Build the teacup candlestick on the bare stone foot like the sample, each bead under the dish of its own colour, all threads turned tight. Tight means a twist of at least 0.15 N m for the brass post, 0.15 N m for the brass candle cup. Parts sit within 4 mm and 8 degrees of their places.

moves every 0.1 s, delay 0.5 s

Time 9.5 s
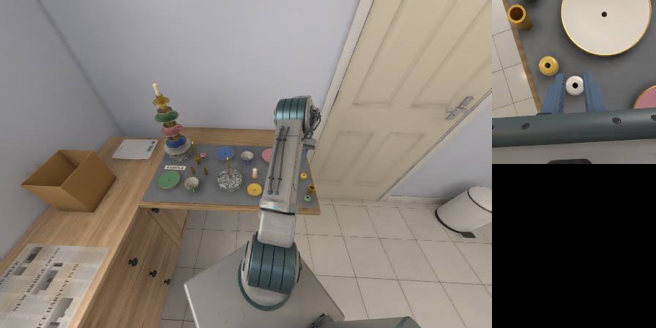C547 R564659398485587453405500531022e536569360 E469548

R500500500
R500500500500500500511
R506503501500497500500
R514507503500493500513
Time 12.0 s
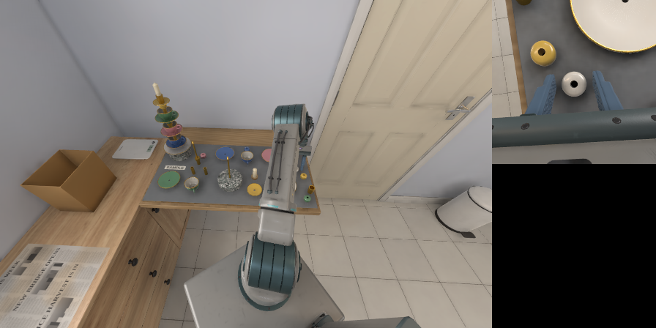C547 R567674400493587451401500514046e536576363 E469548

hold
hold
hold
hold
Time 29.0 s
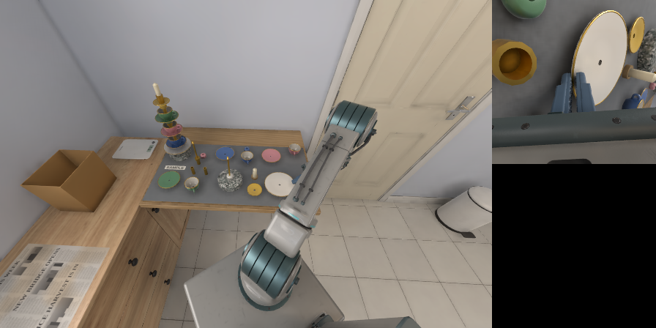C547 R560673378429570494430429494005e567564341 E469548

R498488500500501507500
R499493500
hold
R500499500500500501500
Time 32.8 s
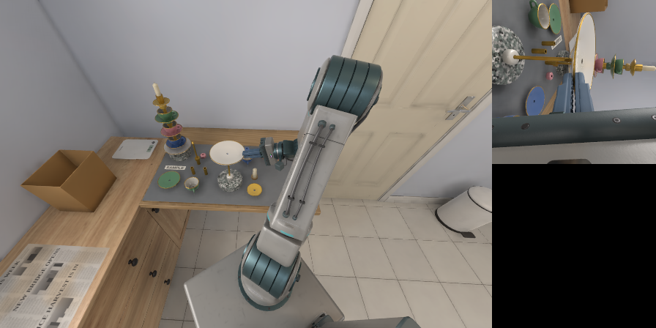C547 R499627379407531517469405503003e543534324 E469548

R500501500
R499503499
R499505499
R500505500
R500505500
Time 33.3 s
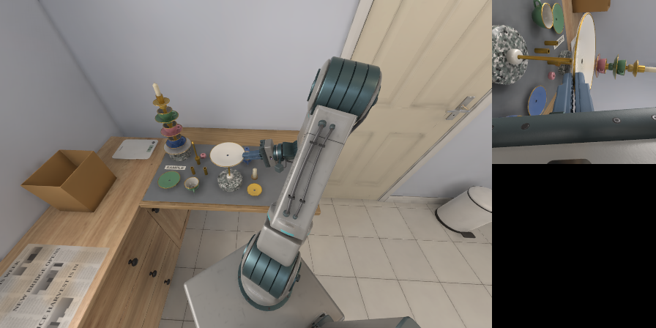C547 R499628379407531518468405502003e544535325 E469548

R500505500
R500504500
hold
hold
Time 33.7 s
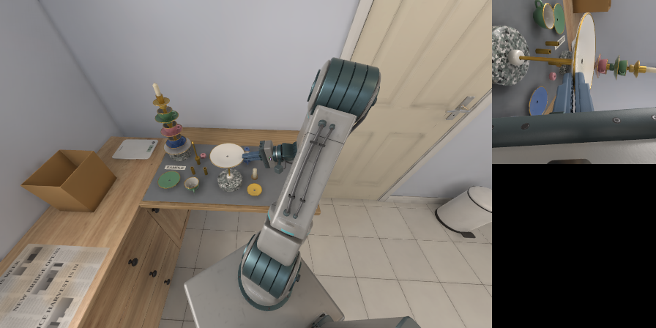C547 R499630379407531518469405502003e544535326 E469548

hold
R500512499
R500524499500500500500
R500534500
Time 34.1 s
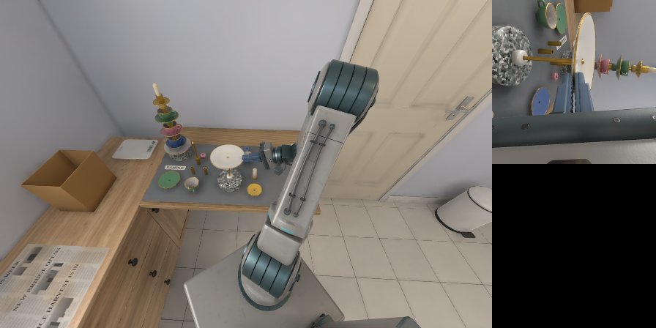C547 R499632379407531518469405502003e545537327 E469548

R500536500
R500537500
R500535500
R500532500
R500527499
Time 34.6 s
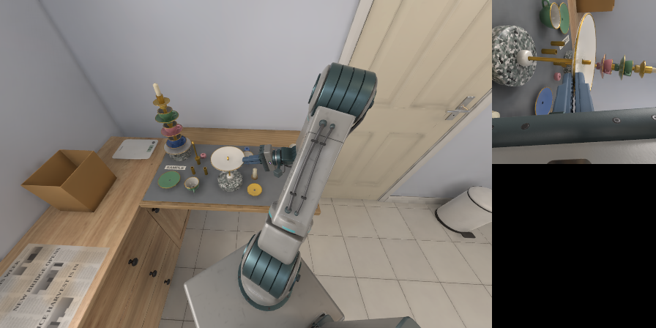C547 R499636379407531518469405502003e547540330 E469548

R500520499
R500514499
hold
R500502500500500500515
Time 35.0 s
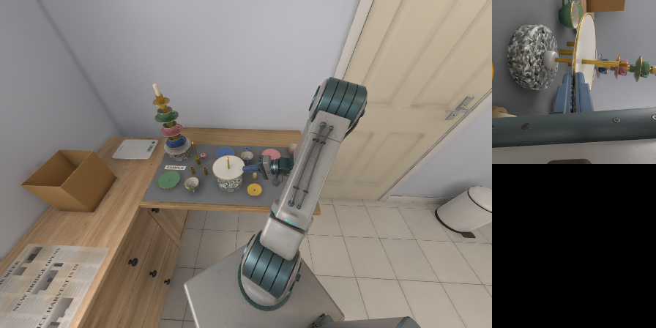C547 R499652379407531518469405502003e553552341 E469548

hold
hold
hold
hold
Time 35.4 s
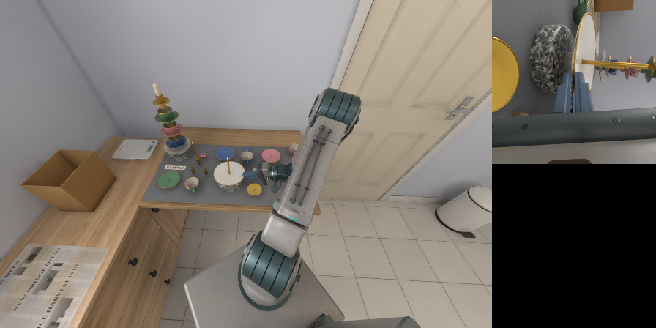C547 R499660379407531518469405502003e555558345 E469548

hold
R509497498
R518491496
R519480497
R512471500499500499506
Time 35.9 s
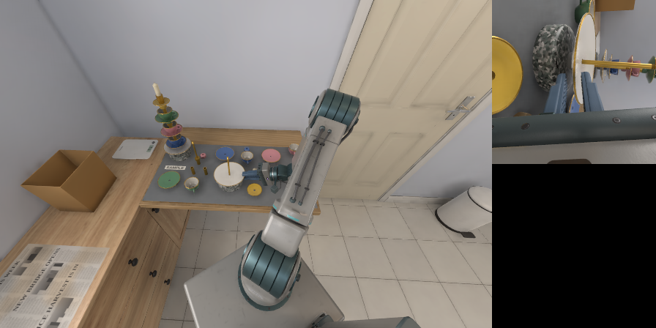C547 R499660379407531518469405502018e555558345 E469548

R504471512495503495500
R500478524491506490510
R498493537486510484500
R498506544482512481509
R499513548480513479500
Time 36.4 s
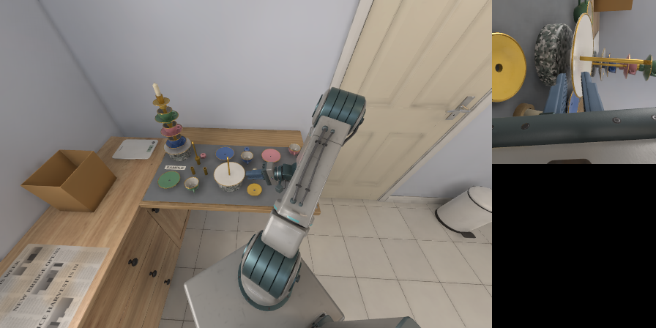C547 R504655378407531518468405502018e555552340 E469548

R499514548480513479505
R499513547479513480500
R498513546478513482500
R498512546476513485500
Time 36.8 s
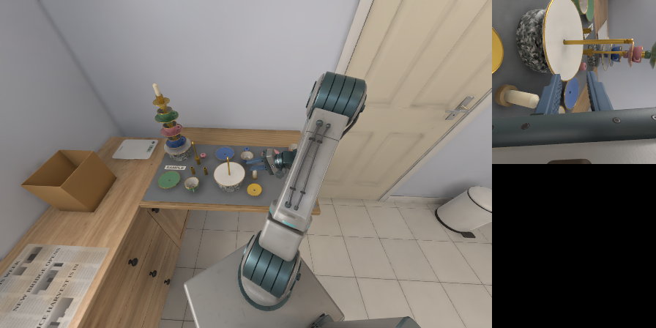C547 R505648386413545520457411515032e546544336 E469548

R497511545474514489500
R497511544472514491500
R496511543473514492500
R496509539475512492500
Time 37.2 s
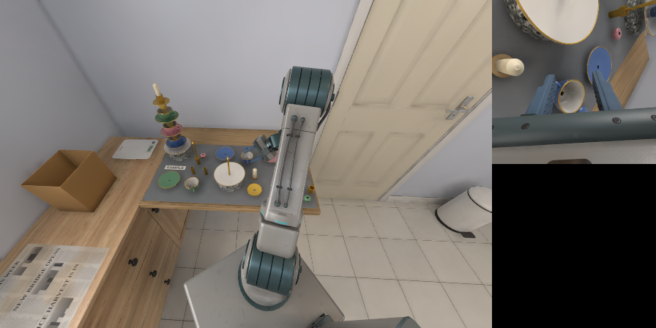C547 R505654408436575516440438550046e527545344 E469548

R496507535478511493500
R497510525485508495500
R499515514492505498500
R500512505497502500500
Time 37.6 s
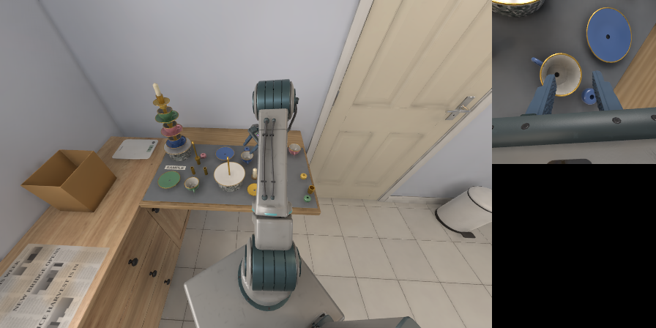C547 R504657423448586499443467575046e518557355 E469548

R500505502
hold
hold
hold
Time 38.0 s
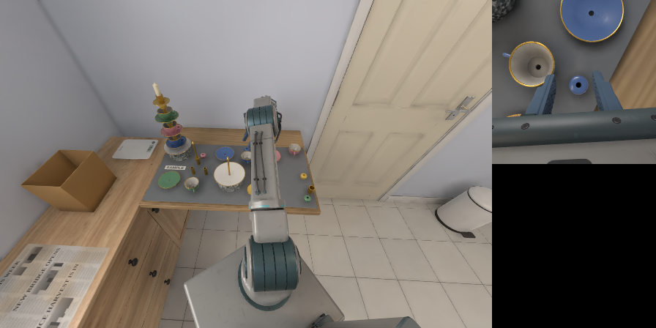C547 R503661437456587479453498588046e515582367 E469548

R500508500
R500517499501500500500
R501521499
R500518499
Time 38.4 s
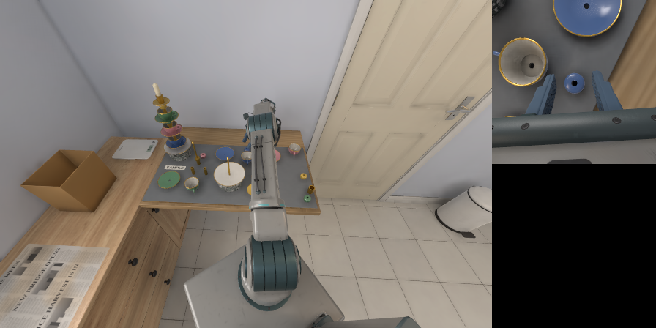C547 R503664438456587477455501589046e516587369 E469548

R500515500
R500514500
R501509500
hold
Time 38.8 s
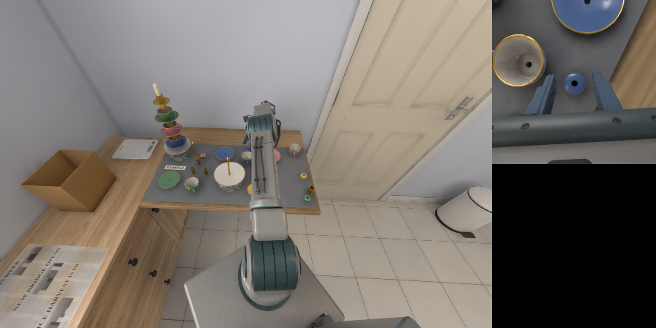C547 R503668438456587478455500589046e516588369 E469548

hold
R500499500500500500476
hold
hold
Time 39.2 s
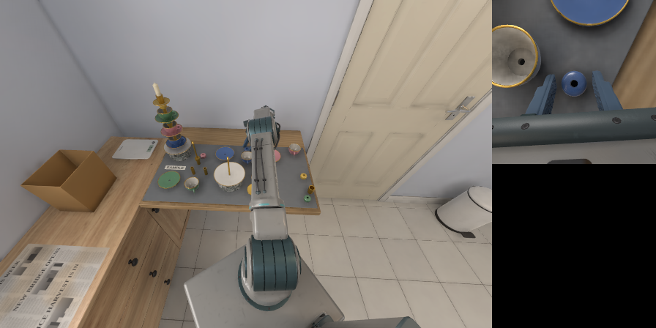C547 R503675438455587478455500589046e516592370 E469548

hold
hold
hold
R500488500
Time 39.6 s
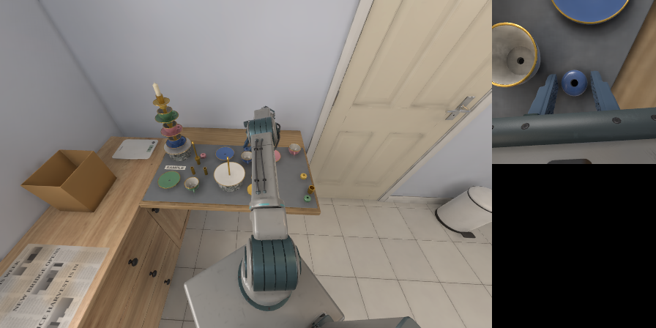C547 R503675438455587478455500589031e516592370 E469548

R499474499
R497460494
R495455486500499500500
R491457475500497500500
R487464464500495500500
R484470456499494499500
R483471455499494499500
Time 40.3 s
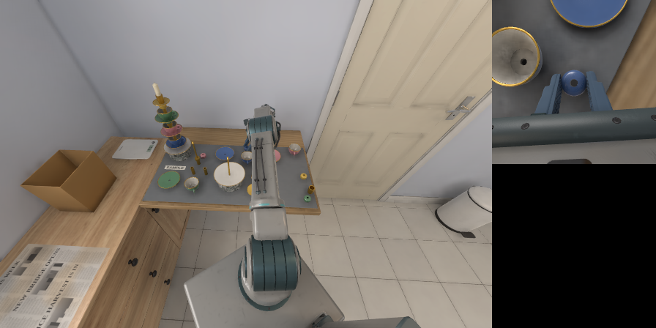C547 R503670438455587478455500589031e516589370 E469548

R484471455499494500500e484456468
R484471455500494500500
R483471455500494500500
R483471455499494500500
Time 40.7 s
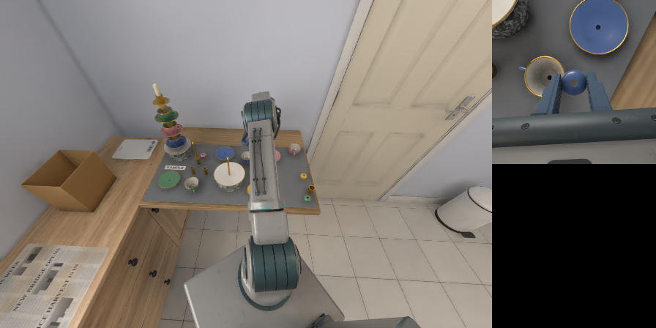C547 R499653427456587477451499587031e511565360 E469548

R484472455499494500500
R484472456499494500500
R484473458500494500500
R486478463499495500500
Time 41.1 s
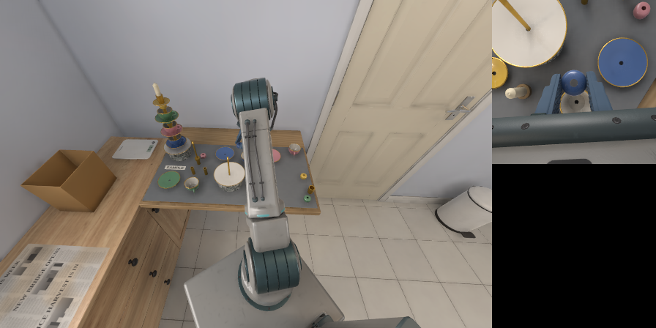C547 R493643411458587473445499584031e506551350 E469548

R491492475499497500500
R496505487499498500500
R499508496
R499504499
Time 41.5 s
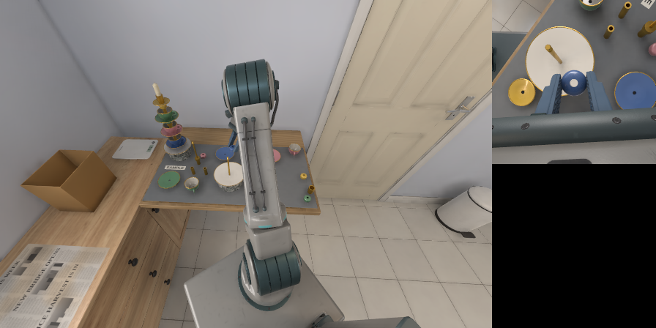C547 R486632393461587470439500579031e503538335 E469548

hold
hold
R500500501
hold
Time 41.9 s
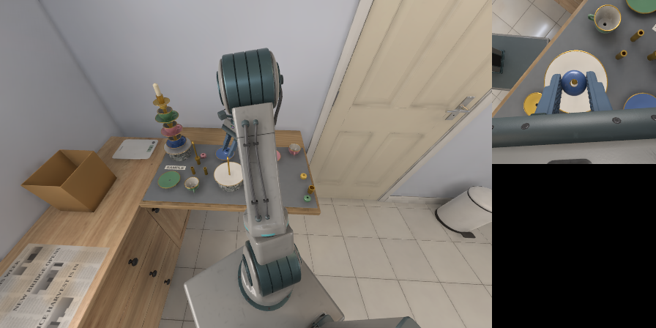C547 R482628382463587467434500575031e503532326 E469548

hold
R501502500
R501504501
R501506501
R500505500
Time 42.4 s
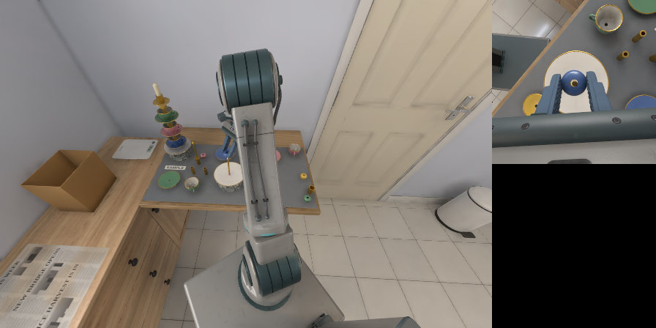C547 R482629382463587467434500575031e503532327 E469548

R500505499
R500505499
R500504500
hold
hold
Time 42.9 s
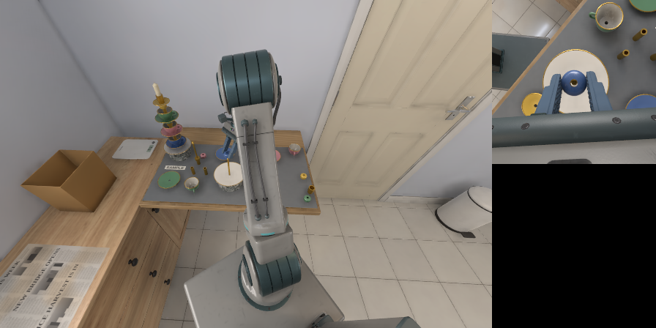C547 R482630382463587467434500575031e503532327 E469548

hold
R500511500
R500523500
R500533500
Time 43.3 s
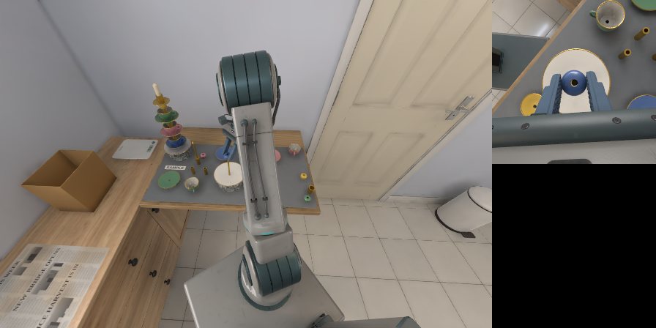C547 R482632382463587467434500575031e502533328 E469548

R500535500
R501537500
R501536500
R501532500
R500527500
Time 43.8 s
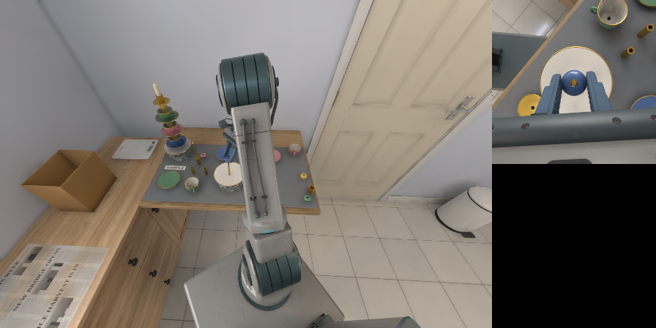C547 R482639382463587467434500575031e502536332 E469548

R500520500501500499500
R500514500
hold
R500502499500500500513
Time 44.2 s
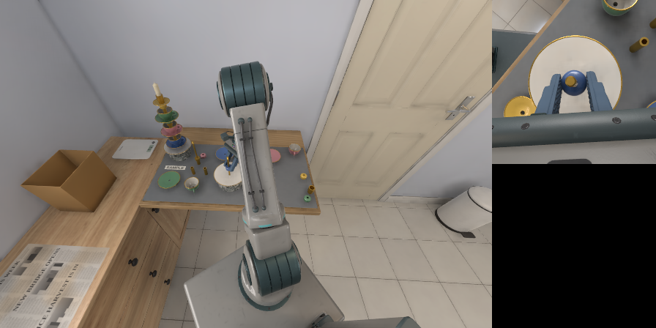C547 R482652382462587467434500575031e501540338 E469548

hold
hold
hold
hold
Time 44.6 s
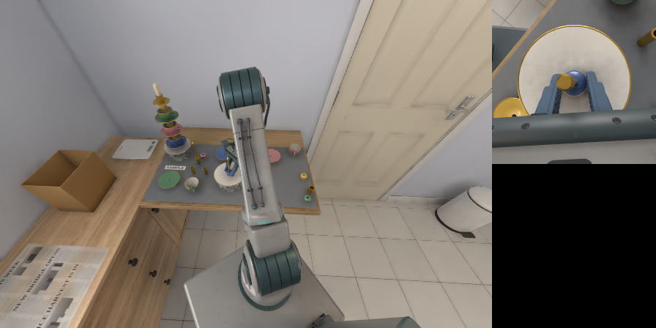C547 R482660382463587468434500575031e500544342 E469548

hold
R507491507
R513482515500500500523
R511475529
R503476540500501501540
R494481550500501500531
R489488553500502500518
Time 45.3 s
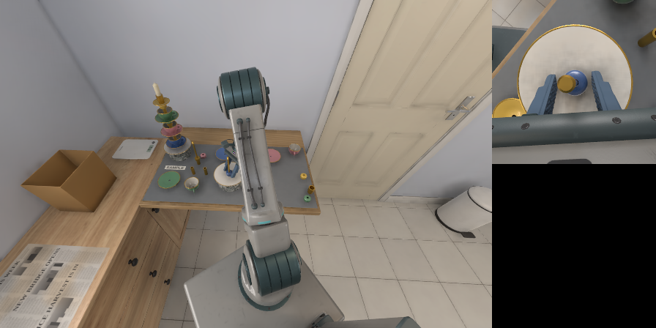C547 R482660382463587468434500575044e500544342 E469548

R486499554500502500500
R485510553500502501500
R486522550500502501500
R487530546
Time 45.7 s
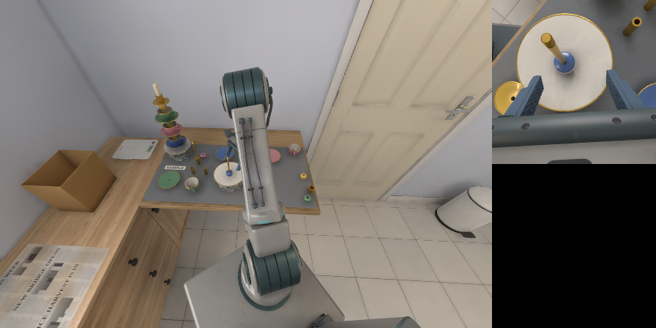C547 R485651392463587468434500576092e502545344 E469548

R488533541500502500500
R490531536
R493527524
R497523512
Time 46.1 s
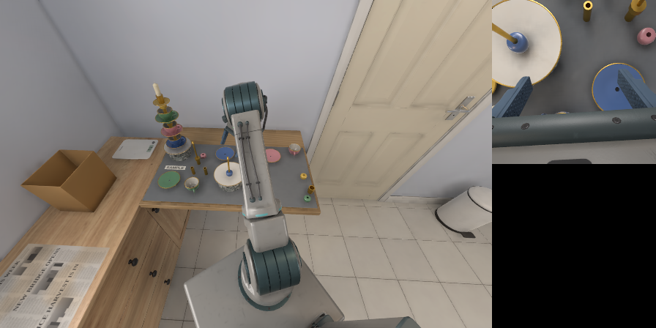C547 R481650413462587468436500577110e501559355 E469548

R498514503
hold
R500500500
hold
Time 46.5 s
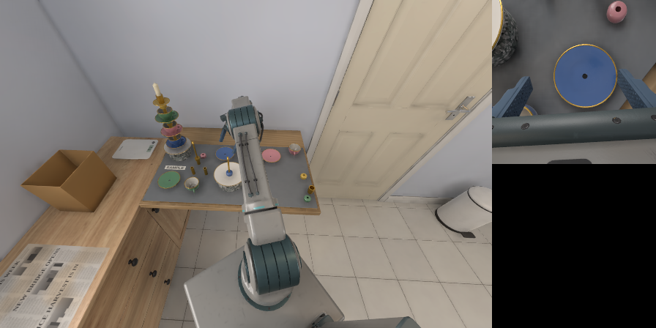C547 R476663432462587469438501579110e501586368 E469548

hold
R498508498
R496516495501500500500
R492519492
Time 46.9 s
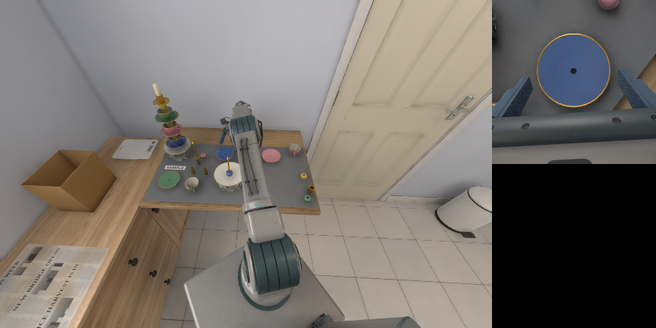C547 R476668433461587469438501579110e501589369 E469548

R491514492
R493507494
hold
R500500500
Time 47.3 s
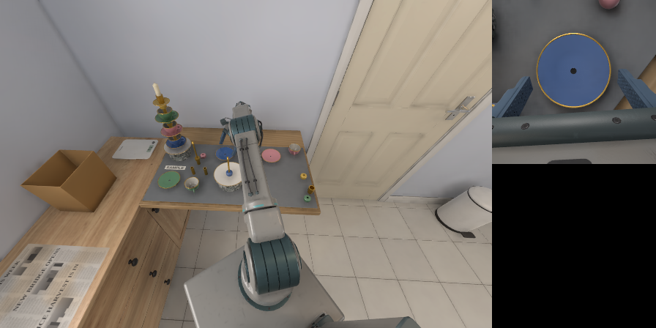C547 R475669433461587469438500579110e501589369 E469548

hold
R500500500500500500486
hold
hold
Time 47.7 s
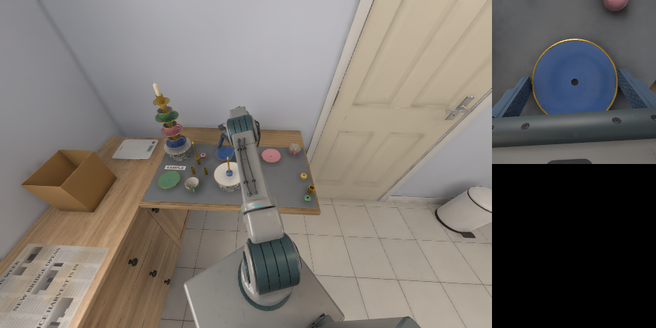C547 R472674431461587470438500579110e499588368 E469548

hold
hold
hold
R500486500
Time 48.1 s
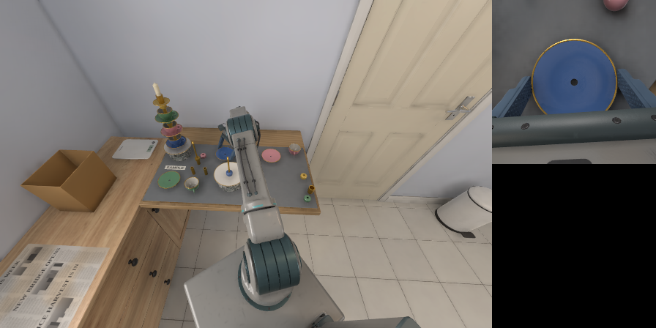C547 R472674431461587470438500579107e499588368 E469548

R500472499
R501456496
R503450489
R505447480e497452479
R506449471500499500500
R507452467
R508453466499498500500
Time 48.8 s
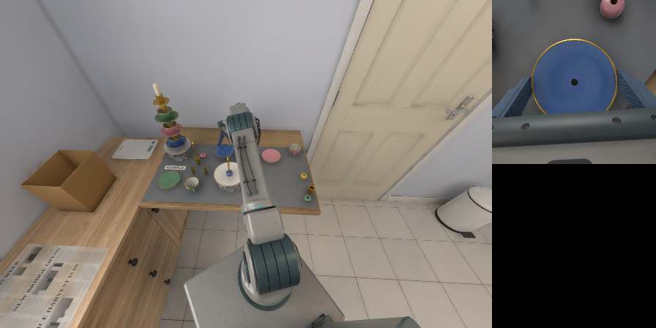C547 R472665430461587470438500579107e499582366 E469548

R509455464499498500500
R509457461499498500500
R510463456
R510469452499498500500
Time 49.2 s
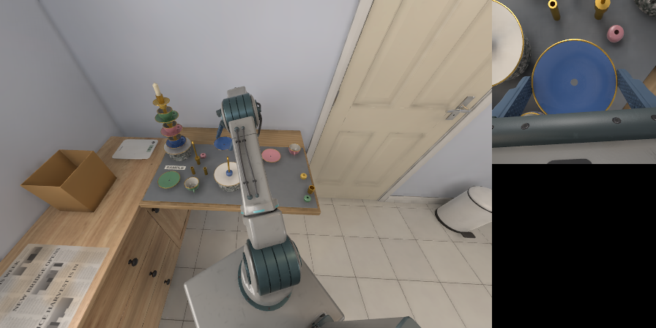C547 R474647421461587470438499578107e498567359 E469548

R511476450
R511482451
R509495461500499500500
R506508473
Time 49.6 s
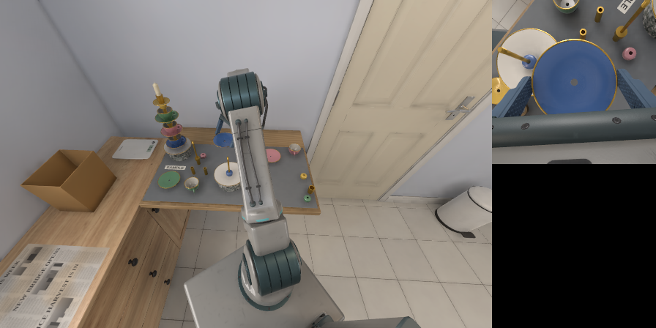C547 R477630406462587469436499577107e500548346 E469548

R503518487499499499500
R501520496
R500513500
hold
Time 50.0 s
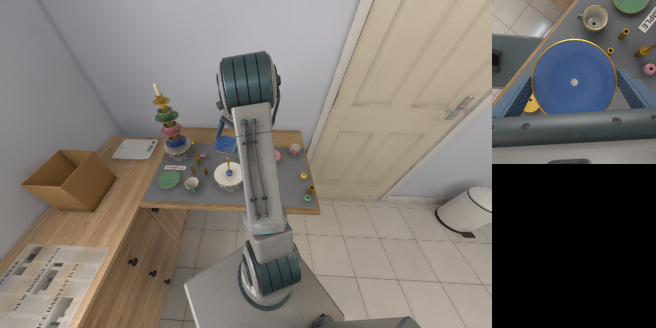C547 R481621387462587468435499576107e502533329 E469548

R500500500
hold
hold
R500501500
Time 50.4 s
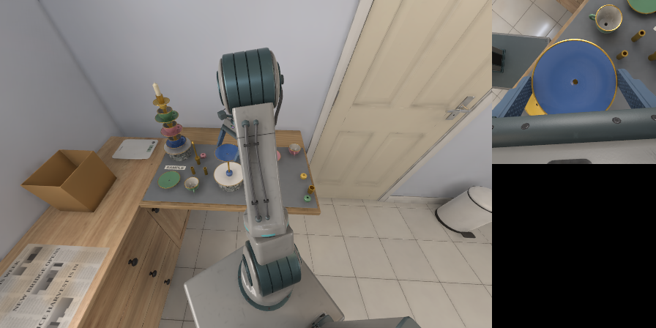C547 R482627382463587467434500575107e503531326 E469548

R500503500
R500505500
R500506500
R500506499
R500506499
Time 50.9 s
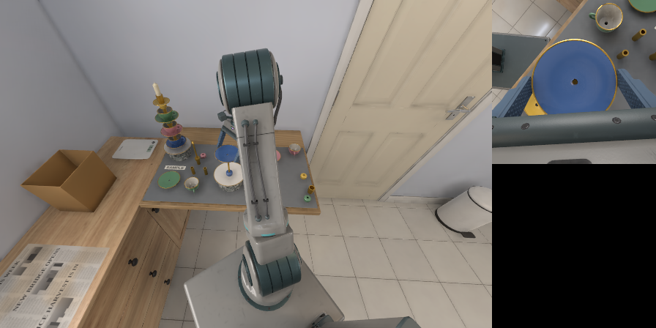C547 R482628382463587467434500575107e503532326 E469548

R500504500
R500502500
hold
hold
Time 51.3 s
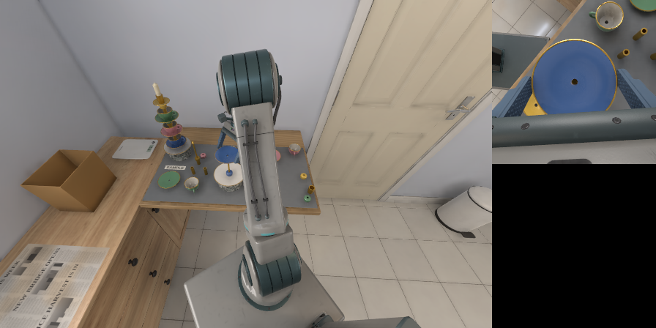C547 R482630382463587468434500575107e503532327 E469548

hold
R501512500
R501526500
R500536500
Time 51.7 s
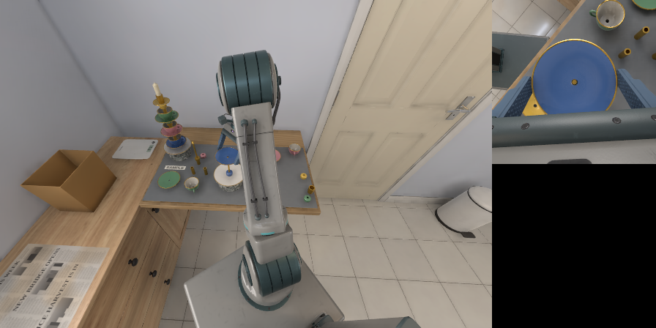C547 R482632382463587468434500575107e502533328 E469548

R500537500
R500536500
R501532500
R501523500
R500515500
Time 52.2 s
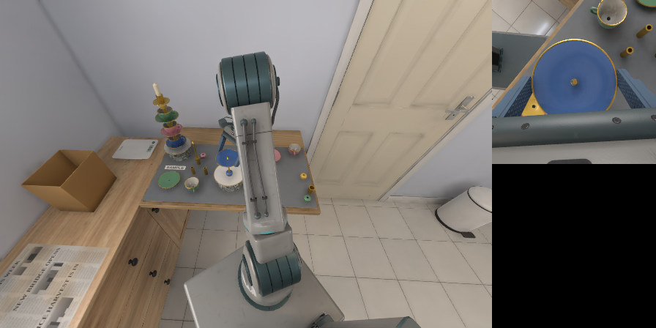C547 R482638382463587467434500575107e502536332 E469548

R500507500
R500503500500500500510
hold
hold
